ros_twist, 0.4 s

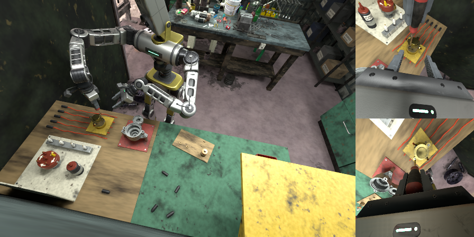R 523 -122 242, 0 0 -100, -26 -96 0, 29. L 443 -60 216, 53 -58 -61, -74 -67 0, 56. Base. Camera 835 490 996, -52 -19 -83, -47 88 9

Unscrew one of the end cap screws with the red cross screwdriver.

right_twist: {linear: {x: 0.004, y: 0.000, z: -0.002}, angular: {x: 0.00, y: 0.00, z: -2.03}}
right_gripper: {position: 0.019}
left_twist: {linear: {x: 0.000, y: 0.000, z: 0.000}, angular: {x: 0.00, y: 0.00, z: 0.00}}
left_gripper: {position: 0.056}
cmd_vel: {linear: {x: 0.000, y: 0.000}, angular: {z: 0.000}}
